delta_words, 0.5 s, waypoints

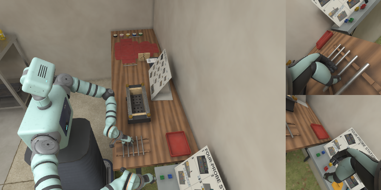R 18 977 317, 0 100 0, 91 0 41, 33, tips 13 17 105, 20 62 105, 5 62 106. L -107 1133 617, 0 100 0, -99 0 -13, 17, tips 12 -25 104, 18 -54 105, 4 -54 105. Base. Camera 2026, 0 72 70, 100 0 0

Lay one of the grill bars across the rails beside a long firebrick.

R right 0 close 1t500500500i500501500m500499499 L left 1 down 17 near 1 cw 1 open 1t500501500i500500500m500500500 B500500500
